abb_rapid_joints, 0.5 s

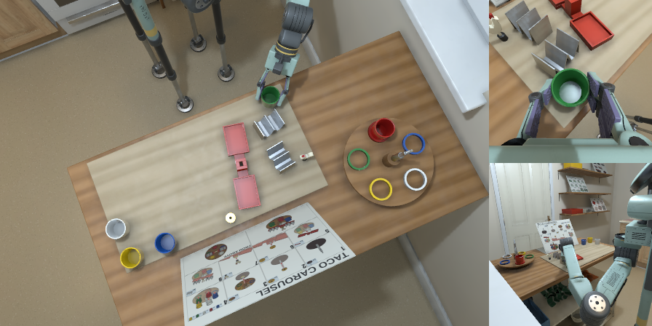R joints -91 75 72 138 77 73 14, 591 0 49, 32 -57 -76, -87 -50 0, 55. Torso joints 619. Base. Camera 849 -309 1120, -13 11 -99, 62 78 0
MoveAbsJ [-91.0,74.5,72.5,138.2,77.4,73.4,14.1], vmax, fine, tool0;
g_MoveTo 55.4;
Set_torso [619.2];
Set_base [0.0,0.0,0.0];

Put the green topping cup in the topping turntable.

MoveAbsJ [-90.3,75.6,70.5,137.7,75.7,73.9,13.5], vmax, fine, tool0;
g_MoveTo 47.3;
